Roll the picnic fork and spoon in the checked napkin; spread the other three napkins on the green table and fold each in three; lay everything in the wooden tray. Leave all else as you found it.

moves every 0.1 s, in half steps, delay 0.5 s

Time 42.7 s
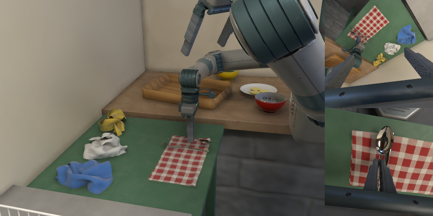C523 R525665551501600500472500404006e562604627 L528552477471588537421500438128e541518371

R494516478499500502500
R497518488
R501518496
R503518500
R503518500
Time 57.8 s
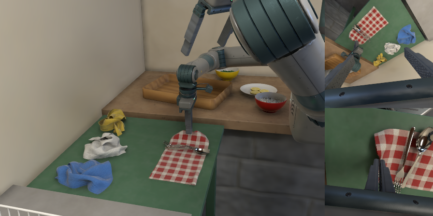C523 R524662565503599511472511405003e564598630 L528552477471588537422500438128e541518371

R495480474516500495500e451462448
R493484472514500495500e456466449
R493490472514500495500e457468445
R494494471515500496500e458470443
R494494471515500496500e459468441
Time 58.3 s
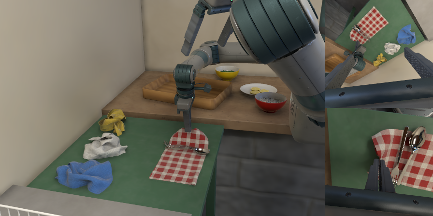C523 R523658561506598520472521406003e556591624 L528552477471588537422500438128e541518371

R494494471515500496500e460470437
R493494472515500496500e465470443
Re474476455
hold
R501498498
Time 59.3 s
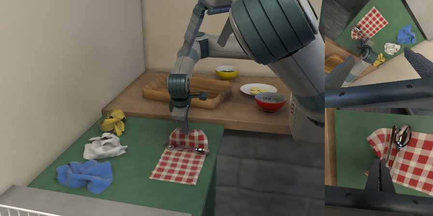C523 R520655550511591540474541413003e540578602 L528552476471588537422500438128e541518371

hold
hold
R502502494507500498500
R499504484511500496500e478490453
R497506478516500495500e472484441
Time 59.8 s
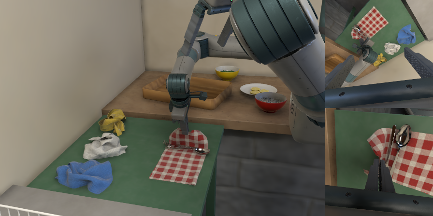C523 R520654550511591539474541413003e540577602 L528552477471588537421500438128e541518371

R494506475518500496500e471480433
R495506476516500495500e473484432
R497508478516500495500e475486431
R496510479516500495500e477484430
R494512481515500496500e479486429
R496516479515500496500e480496427
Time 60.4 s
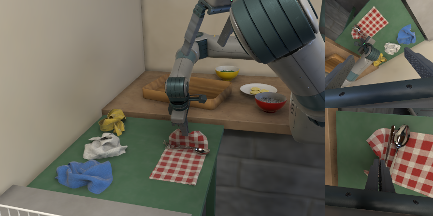C523 R519655547514588545475547415003e536575593 L528552477471588537422500438128e541517371

R497516480518500496500e483500430
R497516480518500496500e484502425
R496516482518500496500e487504428
R496516482516500495500e488504426
R496518485515500496500e490508430
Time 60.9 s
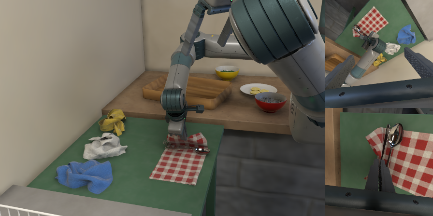C523 R518658542517581556477558422003e531572579 L528552477471588537421500438128e541518371

R498520486514498495500e493506432
R498520486514498495500e495510436
R498520486515498496500
R498516486515500496500
R500514490
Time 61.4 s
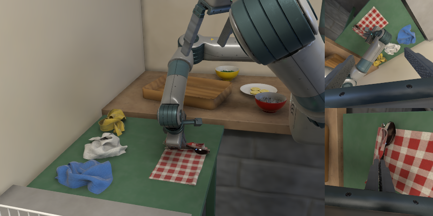C523 R516662538520573565479568430003e528573564 L528552477471588537422500438128e541517371

hold
hold
hold
hold
hold
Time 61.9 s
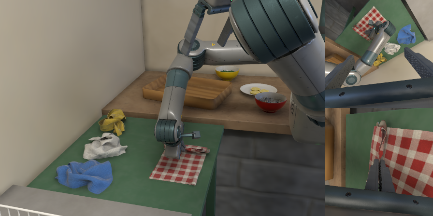C523 R516666535522566572482576437003e527575553 L528552477471588537421500438128e541517371

R501504498
R501510498
R501516496
R502516497
hold
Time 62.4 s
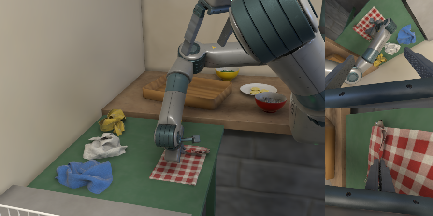C523 R515667535522564574482577439003e527577551 L528552477471588537421500438128e541517371

R503504500
hold
hold
hold
R502498501500500500511
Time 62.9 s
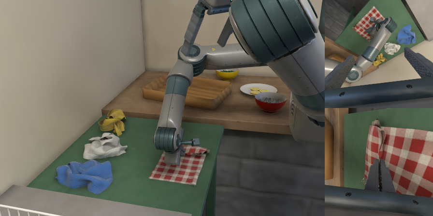C523 R515669534522564574482577439003e527579550 L528552477471588537422500438128e541517371

hold
R501504498
hold
hold
hold
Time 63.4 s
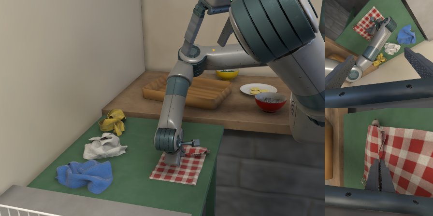C523 R515669534522563574482577439010e527579550 L528552477471588537421500438128e541517371

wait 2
R500500490
R496494479
R494490471
R493484470
R496478479493500502500
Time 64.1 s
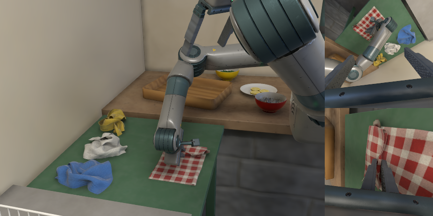C523 R515669534522563574482578439012e527579549 L528552477471588537421500438128e541517371

R498470489489500504500
R502466497484500505500
R503466500484500505500
R503464500482500507500
R503466500484500505500
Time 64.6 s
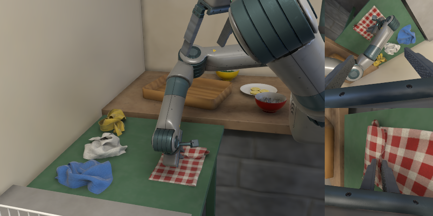C523 R514667529522564574482577439014e528579546 L528552476471588537422500438128e541517371

R501464498482500504500
R503466500484500505500
R501476498488500503500
R502486501
hold
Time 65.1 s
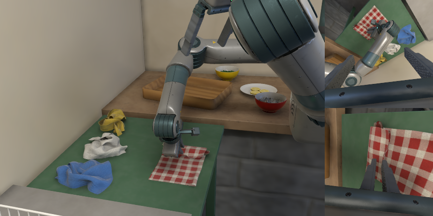C523 R513661528519572566479569431014e527572552 L528552477471588537421500438128e541517371

hold
hold
hold
hold
hold
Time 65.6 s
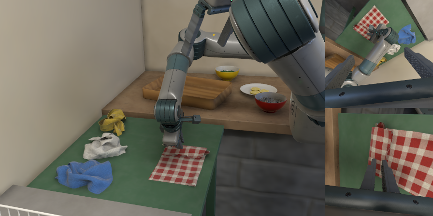C523 R513656528517579559478562425014e528566560 L528552477471588537421500438128e541517371

R505500504
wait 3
R510488523486502505540
R517476543471500508540
R523464562460500513529
R528460566455500513500
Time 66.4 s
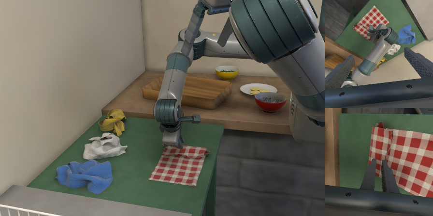C523 R513656528517578560478562425014e528566560 L528552477471588537421500438128e541517371

R528458566455500513500e563460668
R529458564456502512500
R526458562458500513500
R527458563459500511500
R526460565458500513500
